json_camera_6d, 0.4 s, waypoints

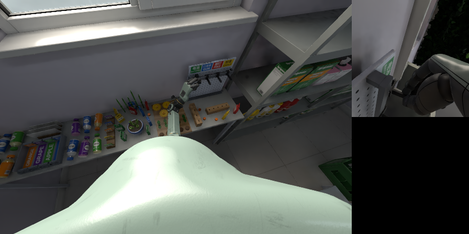R 156 -245 820, 84 -49 24, -6 -53 -84, 0, tips 20 48 148, 30 65 150, 9 66 149, -14 52 67. Base. Camera 1679, 0 -50 -87
{"arm": {"position": [0.156, -0.245, 0.820], "rotation": [-0.540, -0.692, 0.479, -0.065, -0.534, -0.843], "gripper": 0.000, "thumb": [0.020, 0.048, 0.148], "index": [0.030, 0.065, 0.150], "middle": [0.009, 0.066, 0.149], "ring": [-0.014, 0.052, 0.067]}, "base": [0.000, 0.000, 0.000]}

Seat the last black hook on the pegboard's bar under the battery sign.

{"arm": {"position": [0.156, -0.238, 0.831], "rotation": [-0.540, -0.698, 0.469, -0.060, -0.524, -0.849], "gripper": 0.000, "thumb": [0.025, 0.074, 0.137], "index": [0.027, 0.051, 0.144], "middle": [0.007, 0.055, 0.144], "ring": [-0.014, 0.052, 0.067]}, "base": [0.000, 0.000, 0.000]}
